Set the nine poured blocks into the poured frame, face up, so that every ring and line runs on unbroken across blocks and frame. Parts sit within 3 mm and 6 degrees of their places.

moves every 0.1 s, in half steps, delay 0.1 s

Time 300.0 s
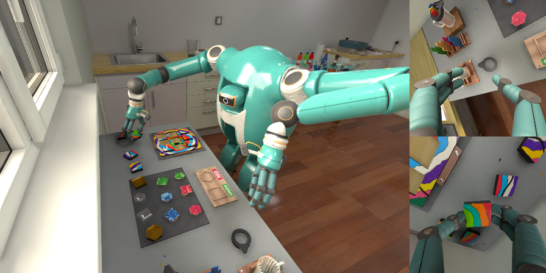C533 R427633456483598487461481410042t500470645i512529646m488529647e444585536 L539607345475588460506543590052t500535645i512466646m488466646e623530361

R607492494496450520500
R612498493507444507500
R612500491514442500500
R610502493519446494500
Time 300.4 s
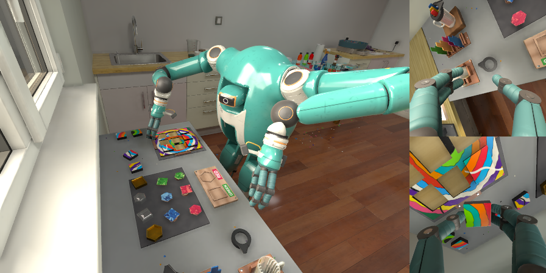C533 R454631454479595478506479403042t500470645i512529646m488529647e445587539 L539607345475588460506543590052t500535645i512466646m488466646e623530361

R600508491526454485500
R584516492533462478500
R567534494531470479500
R549546496522476486500
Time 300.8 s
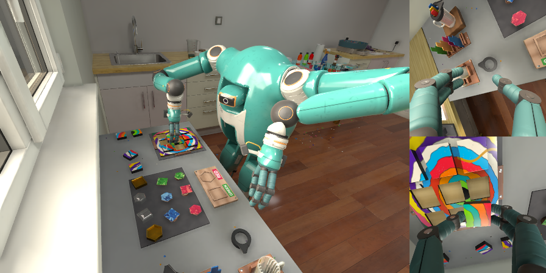C533 R471634454495600492532495405042t500470645i512529646m488529647e445588528 L539607345475588460506543590052t500535645i512466646m488466646e623530361

R527534497511486491500
R508512499504496496500
hold
hold
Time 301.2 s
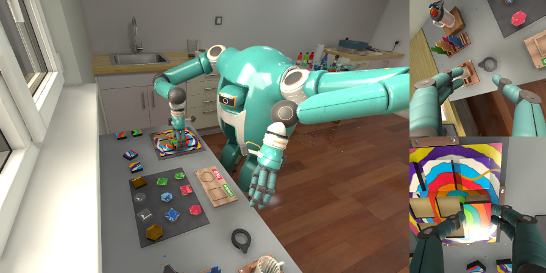C533 R477640453500600500540500408042t500470645i512529646m488529647e447591521 L539607345475588460506543590052t500535645i512466646m488466646e623530361

hold
R502502502
R507504505
R507506505500502500500
R506504503
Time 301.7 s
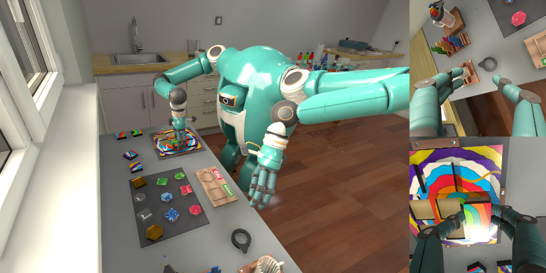C533 R478640454500600500540500408042t500470645i512529646m488529647e447591522 L539607345475588460506543590052t500535645i512466646m488466646e623530361

R504504500
R502508500
R500510500
R500508500
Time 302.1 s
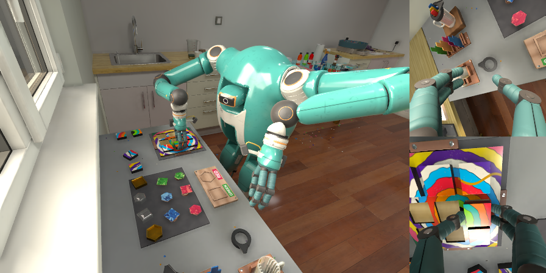C533 R478642454500600500539500408042t500470645i512529646m488529647e447593522 L539607345475588460506543590052t500535645i512466646m488466646e623530361

R500506500
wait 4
R500500500
hold
R502498500
